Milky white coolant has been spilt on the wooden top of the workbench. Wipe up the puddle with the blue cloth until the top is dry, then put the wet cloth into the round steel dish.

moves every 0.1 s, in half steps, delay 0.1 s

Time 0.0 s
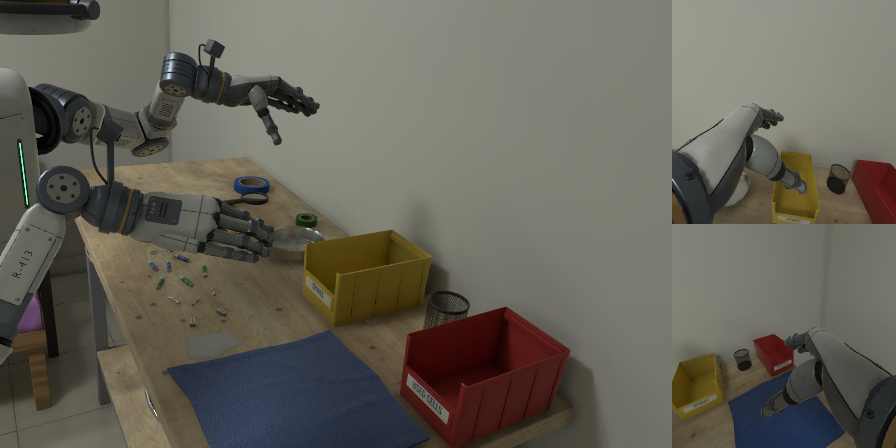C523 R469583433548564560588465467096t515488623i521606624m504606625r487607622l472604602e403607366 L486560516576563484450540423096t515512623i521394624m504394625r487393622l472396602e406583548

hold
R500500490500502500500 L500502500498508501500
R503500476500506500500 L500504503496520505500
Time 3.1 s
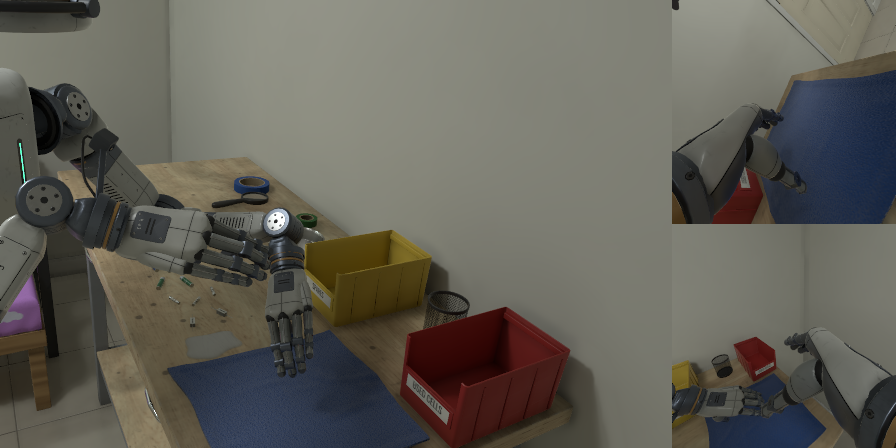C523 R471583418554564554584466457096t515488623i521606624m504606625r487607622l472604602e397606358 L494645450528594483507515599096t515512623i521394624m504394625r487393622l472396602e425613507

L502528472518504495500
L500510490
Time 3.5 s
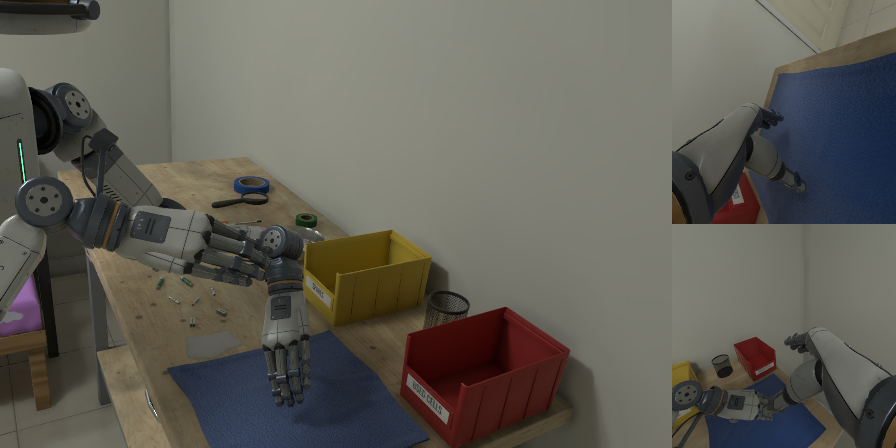C523 R471583418554564554584465457096t515488623i521606624m504606625r487607622l472604602e397606358 L495650446531595494511503599096t515512623i521394624m504394625r487393622l472396602e428613502

hold
L500500500
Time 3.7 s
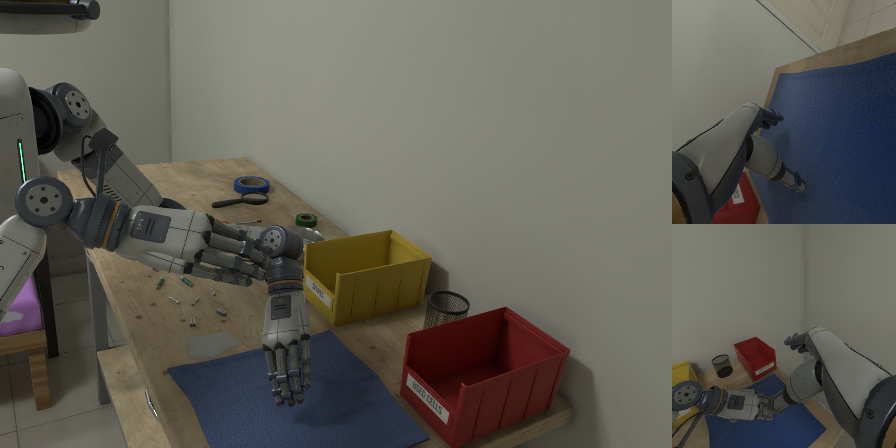C523 R471583418554564554584466457096t515488623i521606624m504606625r487607622l472604602e397606358 L495650446531595493511503599096t515512623i521394624m504394625r487393622l472396602e428613502

hold
L500506500
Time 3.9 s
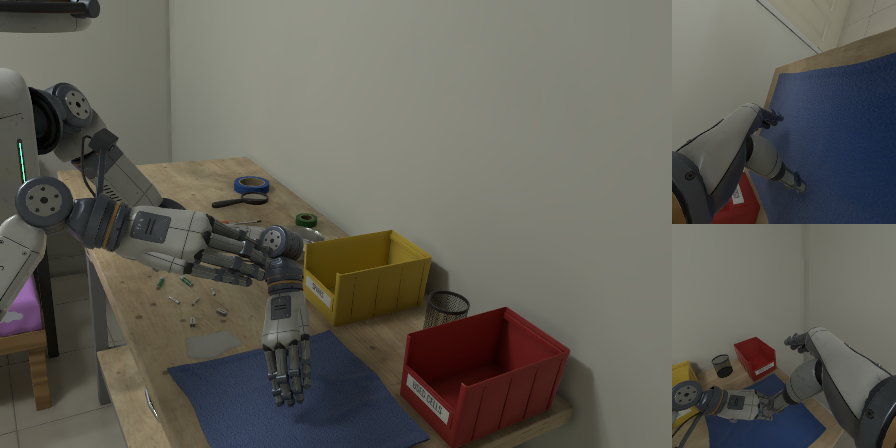C523 R471583418554564554584466457096t515488623i521606624m504606625r487607622l472604602e397606358 L495650446531595493510504599096t515512623i521394624m504394625r487393622l472396602e428613502

L500512500
L500514500
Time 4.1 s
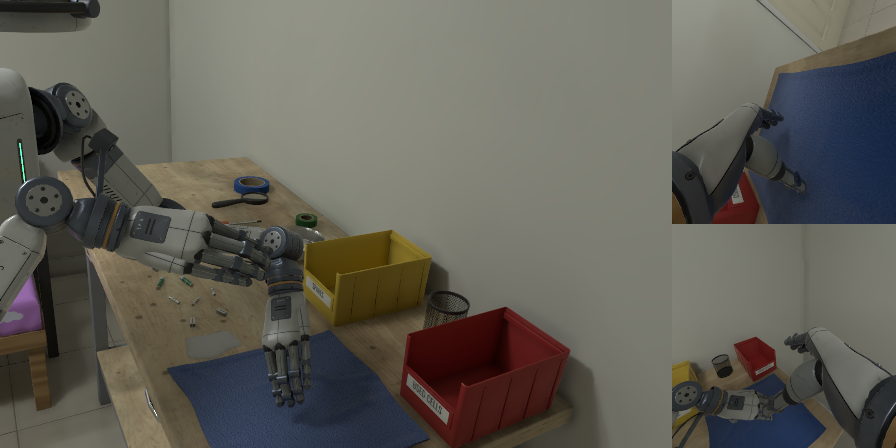C523 R471583418554564554584466457096t515488623i521606624m504606625r487607622l472604602e397606358 L495652446531595493510504599096t515512623i521394624m504394625r487393622l472396602e427613502

L500512500
L500510500
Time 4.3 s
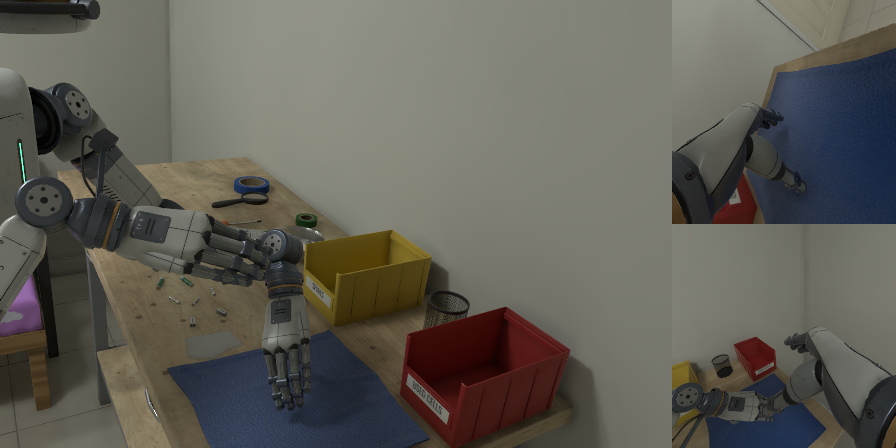C523 R471583418554564554584466457096t515488623i521606624m504606625r487607622l472604602e397606358 L495653446531595493510504599096t515512623i521394624m504394625r487393622l472396602e427614502

L500510500
L500512500
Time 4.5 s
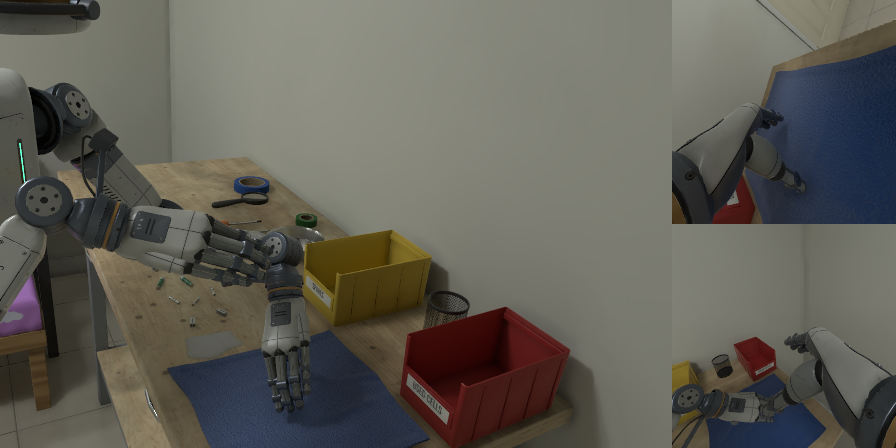C523 R471583418554564554584466457096t515488623i521606624m504606625r487607622l472604602e397606358 L495654446531595493510504599096t515512623i521394624m504394625r487393622l472396602e427614502

L499512498
L499512498
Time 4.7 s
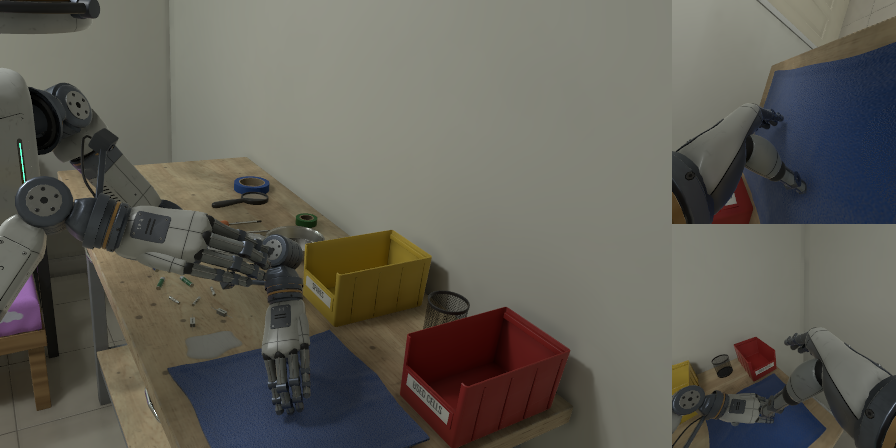C523 R471583418554564554584466457096t515488623i521606624m504606625r487607622l472604602e397606358 L495656446531595493510504599096t515512623i521394624m504394625r487393622l472396602e427614501

L500510500
L501510502
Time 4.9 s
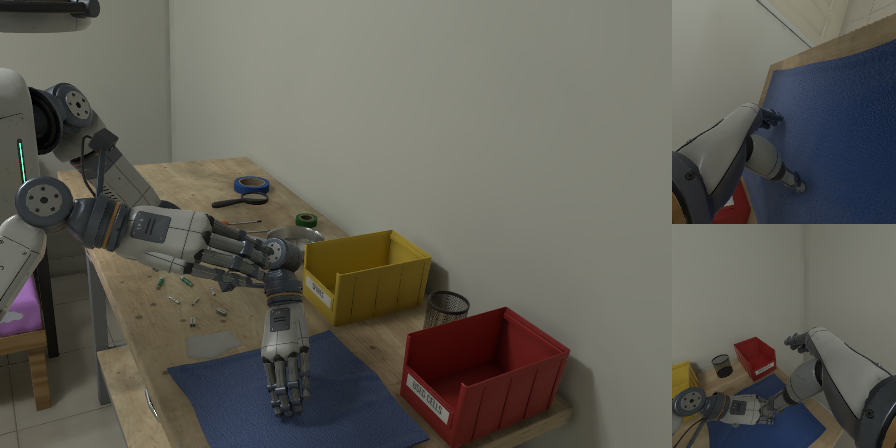C523 R471583418554564554584466457096t515488623i521606624m504606625r487607622l472604602e397606358 L495657445531595493511504599096t515512623i521394624m504394625r487393622l472396602e427614501

L500512500
L500512500
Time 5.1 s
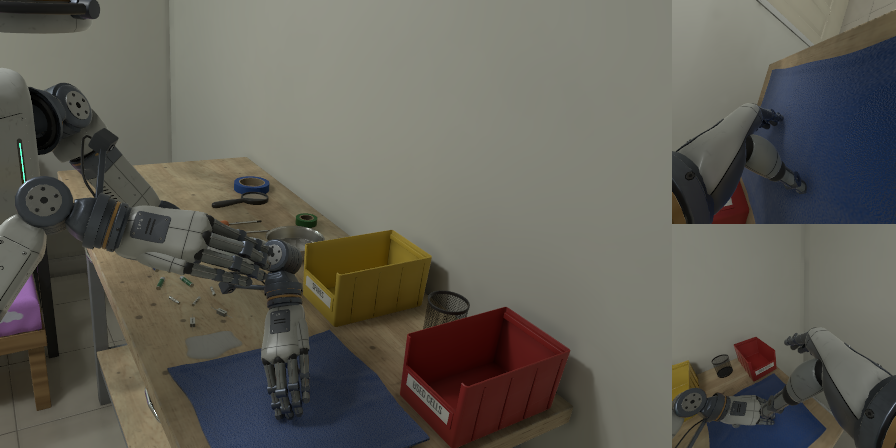C523 R471583418554564554584465457096t515488623i521606624m504606625r487607622l472604602e397606358 L495657445531595493510504599096t515512623i521394624m504394625r487393622l472396602e427614501

L501500502
hold
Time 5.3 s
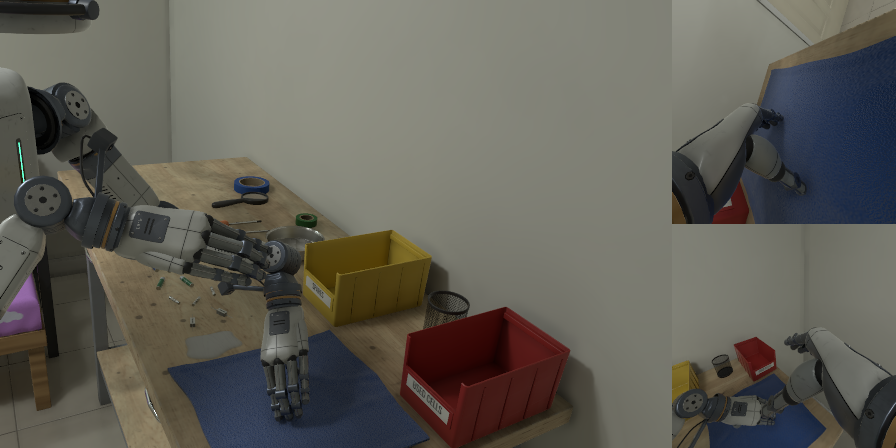C523 R471583418554564554584465457096t515488623i521606624m504606625r487607622l472604602e397606358 L495657445531595494510503599096t514513623i521394624m504394625r487393622l472396602e426614501

L501500502
Lt501499500
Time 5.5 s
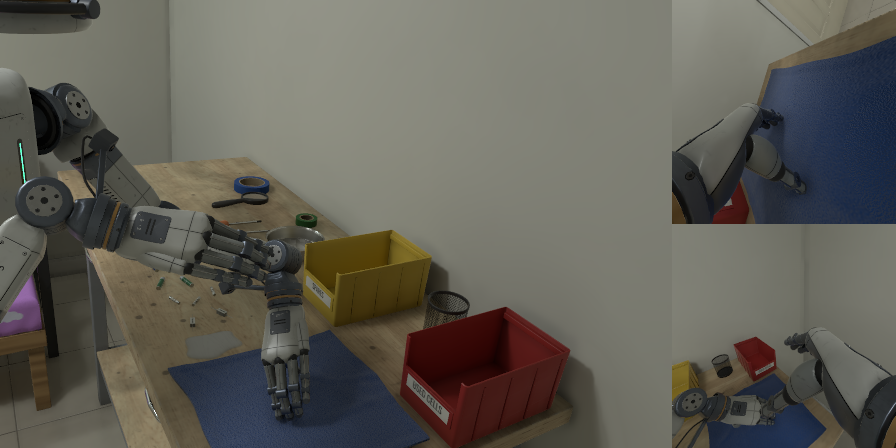C523 R471583418554564554584466457096t515488623i521606624m504606625r487607622l472604602e397606358 L495657446531595494510503599096t515513623i521394624m504394625r487393622l472396602e427614501

hold
hold
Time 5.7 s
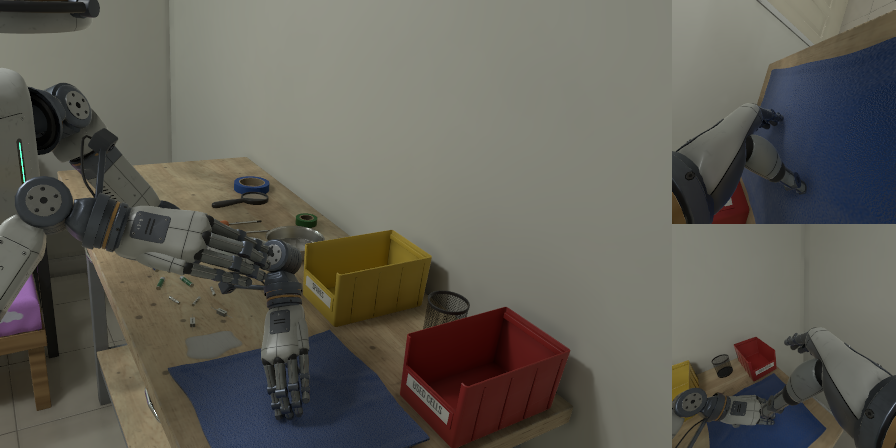C523 R471583418554564554584466457096t515488623i521606624m504606625r487607622l472604602e397606358 L495657446531595494510503599096t515512623i521394624m504394625r487393622l472396602e427614501

Lt501493502i500503501m500504500r500504500l500502501
Lt500489502i500505501m500505500r500505500l500503502
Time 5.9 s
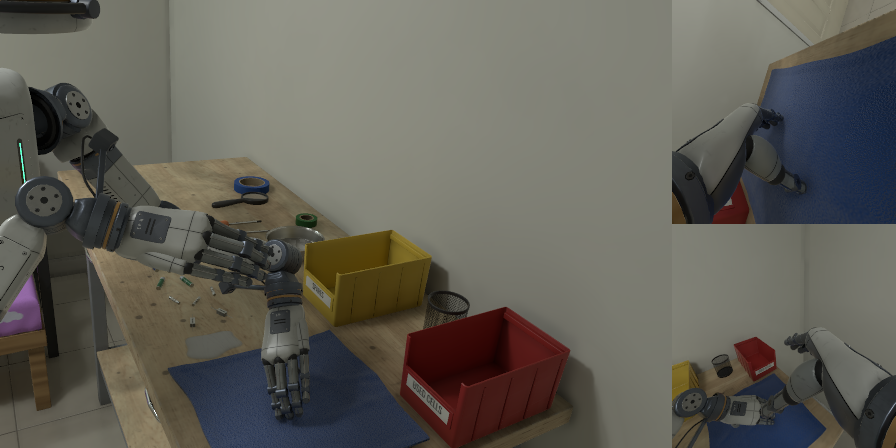C523 R471583418554564554584466457096t515488623i521606624m504606625r487607622l472604602e397606358 L495657446531595493510503599096t515512623i521394624m504394625r487393622l472396602e427614501

Lm500505500r500505500
L500504500i500506500m500505500r500505500
